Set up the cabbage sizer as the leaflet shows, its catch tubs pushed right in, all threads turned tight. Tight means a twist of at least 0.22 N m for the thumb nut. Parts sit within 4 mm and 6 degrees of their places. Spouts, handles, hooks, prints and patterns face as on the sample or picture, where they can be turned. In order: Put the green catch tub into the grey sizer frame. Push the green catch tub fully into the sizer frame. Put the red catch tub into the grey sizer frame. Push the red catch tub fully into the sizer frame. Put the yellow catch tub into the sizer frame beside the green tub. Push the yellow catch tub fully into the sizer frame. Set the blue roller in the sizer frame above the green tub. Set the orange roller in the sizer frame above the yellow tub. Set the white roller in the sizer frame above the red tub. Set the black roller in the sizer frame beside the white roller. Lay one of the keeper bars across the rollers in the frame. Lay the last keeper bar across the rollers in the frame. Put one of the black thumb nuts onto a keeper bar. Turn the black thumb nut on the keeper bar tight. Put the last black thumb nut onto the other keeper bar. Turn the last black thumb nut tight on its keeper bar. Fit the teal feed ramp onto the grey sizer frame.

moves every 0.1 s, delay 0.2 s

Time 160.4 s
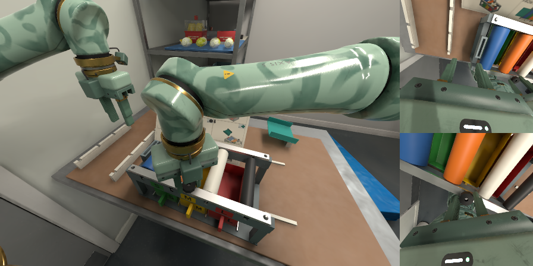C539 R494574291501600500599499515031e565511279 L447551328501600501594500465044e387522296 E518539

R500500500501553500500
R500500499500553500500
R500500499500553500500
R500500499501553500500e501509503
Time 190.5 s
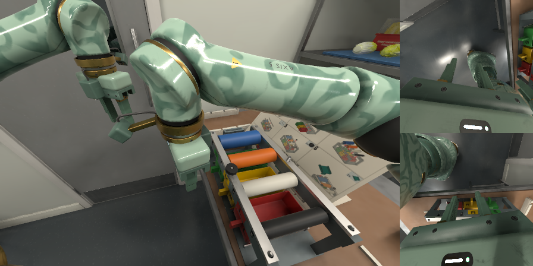C539 R493565291501600500459501591039e564523283 L447552328501600501594500465044e387522296 E518539

B500493513
hold
R500500500
hold
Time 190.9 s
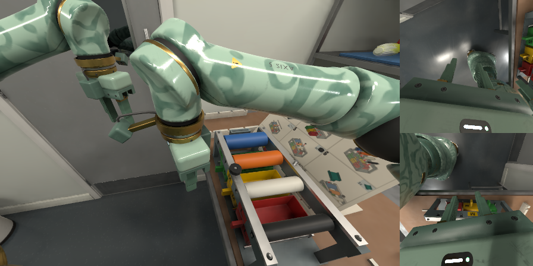C539 R493565291501600500459500591039e564523283 L447552328501600501594500465044e386522296 E518539

hold
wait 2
E496500
E477497
E447493
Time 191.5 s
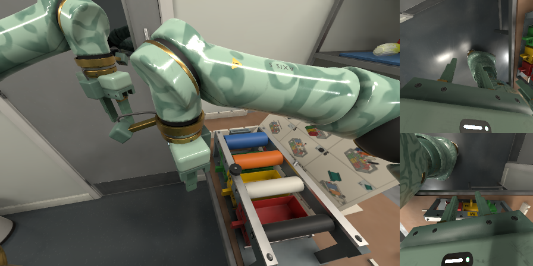C539 R493565291501600500459500591039e564523283 L447552328501600501594500465044e387522296 E518539

E413489
E387486
E375484
E380484
